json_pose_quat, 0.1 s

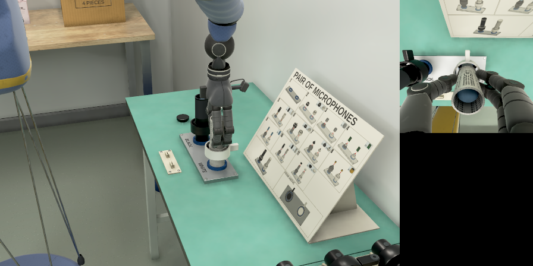R 624 -320 910, -1 0 -100, -15 -99 0, 36, tips 0 -29 177, 15 29 178, -15 29 178. Base. Camera 137 -1417 1576, 32 82 -48, 93 -37 0
{"arm": {"position": [0.624, -0.320, 0.910], "rotation": [0.002, -0.997, 0.073, 0.005], "gripper": 0.036, "thumb": [0.000, -0.029, 0.177], "index": [0.015, 0.029, 0.178], "middle": [-0.015, 0.029, 0.178]}, "base": [0.000, 0.000, 0.000]}

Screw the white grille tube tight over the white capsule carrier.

{"arm": {"position": [0.626, -0.320, 0.909], "rotation": [0.003, -0.961, 0.276, 0.004], "gripper": 0.033, "thumb": [0.000, -0.027, 0.177], "index": [0.015, 0.028, 0.178], "middle": [-0.015, 0.027, 0.178]}}
